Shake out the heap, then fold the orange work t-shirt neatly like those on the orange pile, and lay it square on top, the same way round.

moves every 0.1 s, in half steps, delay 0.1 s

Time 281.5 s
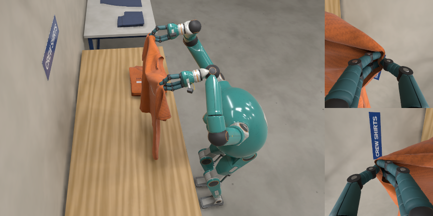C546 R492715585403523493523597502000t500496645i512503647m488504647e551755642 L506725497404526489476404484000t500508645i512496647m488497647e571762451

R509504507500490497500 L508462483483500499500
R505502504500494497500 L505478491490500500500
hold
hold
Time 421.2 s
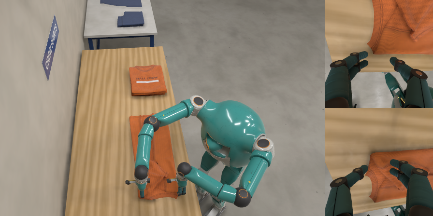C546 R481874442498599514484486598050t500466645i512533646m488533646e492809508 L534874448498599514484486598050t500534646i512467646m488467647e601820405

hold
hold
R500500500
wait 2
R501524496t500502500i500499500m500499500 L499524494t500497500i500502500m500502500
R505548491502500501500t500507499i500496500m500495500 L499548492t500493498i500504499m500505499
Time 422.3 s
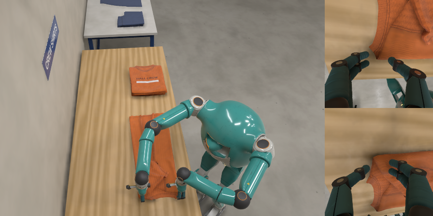C546 R482885440498599515484485598042t500471645i512530646m488530646e494815505 L534885446498599513484487598043t500530645i512470646m488470646e602826405

R500516500t500496501 L500516500
R500516500i500501500 L500514500
R500516500 L500516500
R500514500 L500514500
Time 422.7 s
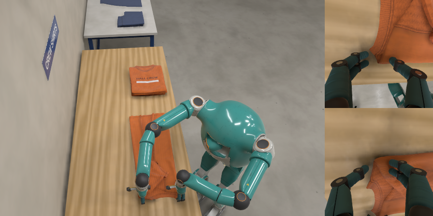C546 R482890440498599514484485598045t500468645i512531646m488531646e495818504 L534890445498599513484487598046t500532645i512469647m488469647e602828405

R500508500 L500510500
R500504500
L500500500
Rt500499501
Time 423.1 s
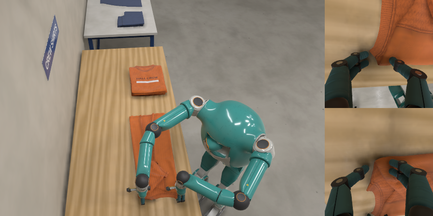C546 R482891440498599514484486598045t500469645i512531647m488531646e495818504 L534892445498599513484487598046t500532645i512469647m488469647e602829405

Rt500501501i500497500m500498500 Lt500497500i500503500m500503500
R500506503t500504500m500497500 L500500500500502500500t500495499i500504499
R499508504t500510498i500492499m500492499 Lt500497500i500504500
R499510504504500501500t500519495i500486497m500486497 L499502502t500496499i500504499m500503499
Rt500523492i500482495m500482495 Lt500488497i500510498m500510498
Rt500494502i500502501m500502501 L498502499t500498500i500502500m500502500
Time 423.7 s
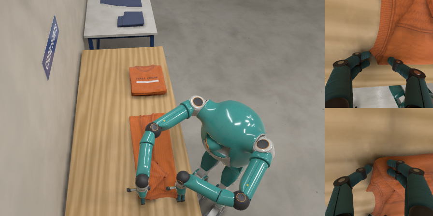C546 R482892440498599514484485598028t500478643i512524646m488524645e495819504 L534892446498599513485487598039t500528645i512473646m488472646e602829405

Ri500509503m500508503 Lt500493499i500506499m500506499
Rt500481506i500513504m500512504 L500500500t500495499i500505499m500505499
Rt500490504i500505502m500505502 Lt500493499i500506499m500506499
Rt500492503i500499500m500499500 Lt500495499i500505499m500505499
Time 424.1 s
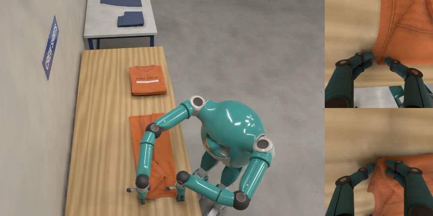C546 R482892440497599515484484598031t500478644i512526647m488526647e495819504 L534892446498599513485487598022t500519643i512481645m488480645e602829405

Rt500498502i500494499m500494499 Lt500495499i500505499m500505499
Rt500500501i500496499m500496499 Lt500495499i500505499m500505499
Rt500507498i500492498m500492498 Lt500497500i500503500m500503500
Rt500513495i500488496m500488496 Lt500500501i500501501m500500501
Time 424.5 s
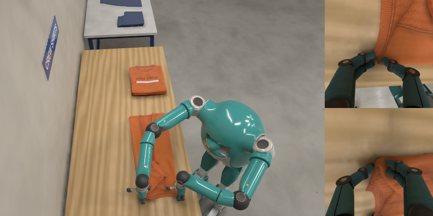C546 R482892440497599515484485598026t500479645i512523647m488523647e495819504 L534892446498599513485487598012t500514642i512485644m488485644e602830405

R500506503t500512496i500489497m500489497 Lt500501501i500501501m500500501
Rt500514495i500488496m500488496
Rt500508498i500492498m500492498 Lt500501501i500500501
Rt500507498i500492498m500492498 Lt500500501i500501500m500501500
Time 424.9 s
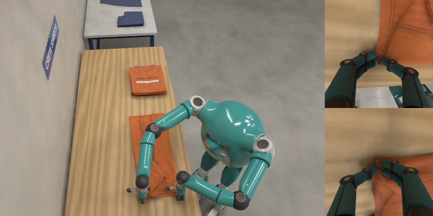C546 R482892440497599515484484598004t500491641i512512644m488513644e495819504 L534892446498599513485487598010t500514643i512487645m488485645e602830405

Rt500505499i500494499 Lt500495499i500504499m500505499
Rt500507497i500492498m500492498 Lt500489496i500509497m500509498
Rt500510496i500490497m500490497 Lt500482491i500515494m500515495
Rt500513493i500488495m500487495 Lt500482490i500516493m500515494
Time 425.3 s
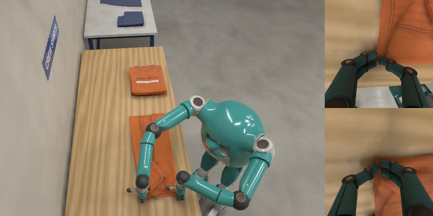C546 R482892440497599516484484597000t500493641i512510644m488511644e495819504 L534892446498599513485487598003t500509642i512490645m488489644e602829405

Rt500517491i500484493m500484493 Lt500486493i500513495m500513495
Rm500484493 Lt500490495i500510496m500509496
Lt500510506i500494504m500494504
Rt500517491i500484493m500483493 Lt500502502i500500501m500500501
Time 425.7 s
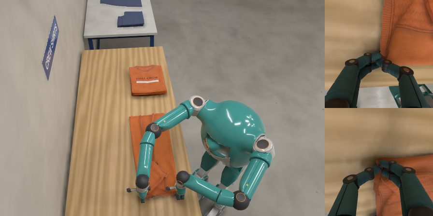C546 R482892440497599516484484597000t500495641i512509644m488510644e495819504 L534892446498599513485487598000t500501639i512497643m488496643e602829405

Rt500518489i500483492m500482492 Lt500506505i500499503m500498503
Lt500502503m500501502
Rt500519489i500482492 Lt500501503i500501502
Lt500498502i500504501m500503501
Lt500496500i500505500m500505500
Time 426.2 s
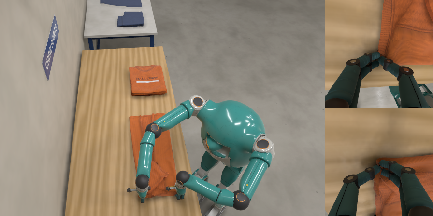C546 R482892440497599516484484597000t500495641i512509645m488510645e495819504 L534892446498599513485487598000t500507645i512495647m488495647e602830405

Ri500482491m500481491 Lt500495500m500505500
Lt500492496i500507496m500506497
Lt500481489i500516491m500515492
Lt500472482i500524487m500522487
Lt500472482i500523487m500522487
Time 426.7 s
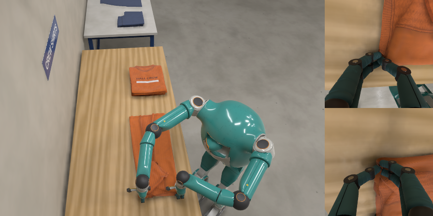C546 R482892440497599516484484597000t500495642i512509645m488510645e495819504 L534892446498599513485487598000t500504645i512498646m488498646e602830405

hold
hold
Lt500477484
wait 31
L500496500t500484489i500513492m500513492
L500490500t500507499i500490500m500491500
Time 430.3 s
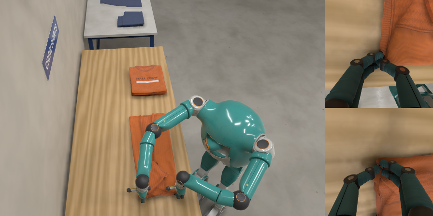C546 R482892440497599516484484597000t500495642i512509645m488510645e495819504 L534892446498599513485487598000t500499643i512502645m488500645e602829405

L500488500t500532503i500467502m500473502
L500490500t500537503i500461502m500468502
L498494499500498500500t500532503m500473502
L498498499500496500500t500518500m500480500
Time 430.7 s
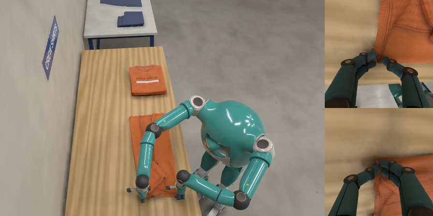C546 R482892440497599516484484597000t500495642i512509645m488510645e495819504 L534890446498599513485487598026t500522646i512478647m488481647e602828405

L499502502498494499500i500493499
L499502502498494499500
L499502502500492500500
L499500502500492500500
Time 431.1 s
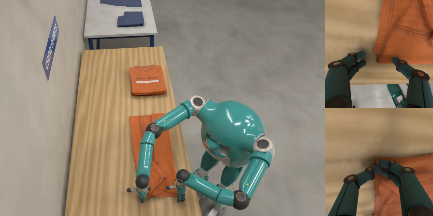C546 R482892440497599516484484597000t500495642i512509645m488510645e495819504 L534890446498599512481488597061t500540646i512462647m488462647e602828405

L498502503498492499500
L498502503497492500500
L498502503497490500500
L499500502500490500500
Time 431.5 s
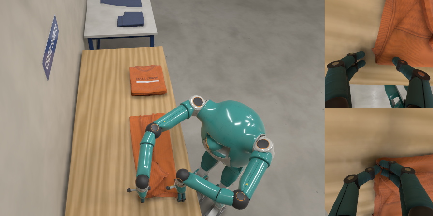C546 R482892440497599516484484597000t500495642i512509645m488510645e495819504 L533890446497599511475489596062t500540646i512461647m488461647e601828406

L499500502500492500500
L497502500498492499500
L499502502498492499500
L499500502500494500500
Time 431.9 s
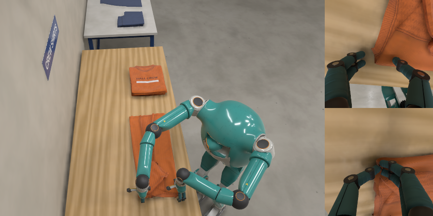C546 R482892440497599516484484597000t500495642i512509645m488510645e495819504 L533890447497599510469490594062t500540646i512461647m488461647e601828406

L499500502500494500500
hold
L497504500500498500500
L498504499
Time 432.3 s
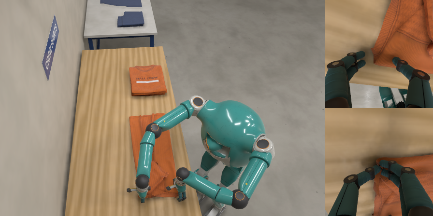C546 R482892440497599516484484597000t500495642i512509645m488510645e495819504 L533890447497600509464490593062t500540646i512461647m488461647e601828406

L500506500
L500506500
L500508500
L500508500
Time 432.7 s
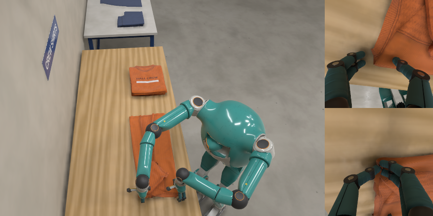C546 R482892440497599516484484597000t500495642i512509645m488510645e495819504 L533891447497599509464490593062t500540646i512461647m488461647e601829406

L500508500
hold
L500506500
L500506500500500500500
hold
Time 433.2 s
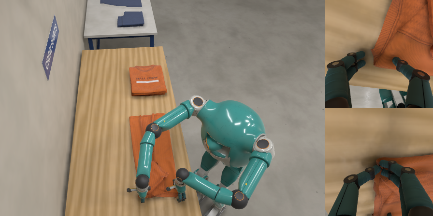C546 R482892440497599516484484597000t500495642i512509645m488510645e495819504 L533892447497600509464491593062t500540646i512461646m488461646e600829407

hold
L500508500t500498499i500502500m500502500
L500510500t500492499i500506500m500506500
L500510500502500501500t500482496i500513498m500513498
L500508500503500502500t500480496i500517498m500517498
